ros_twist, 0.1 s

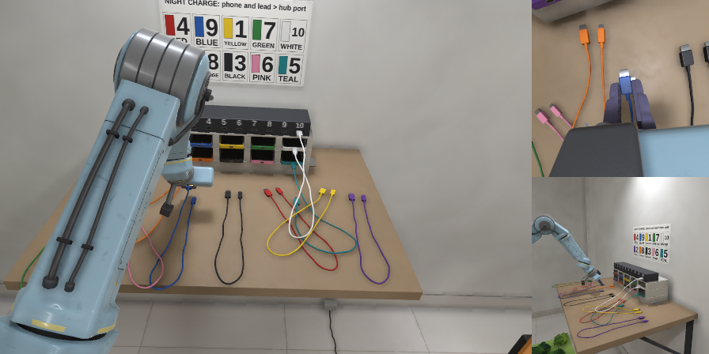R 664 197 56, 56 22 -80, 35 -94 -1, 15. Camera 15 -242 609, 78 27 -56, 36 -93 5

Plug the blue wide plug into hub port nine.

twist: {linear: {x: 0.069, y: -0.078, z: 0.054}, angular: {x: 0.00, y: 0.00, z: 0.00}}
gripper: {position: 0.000}
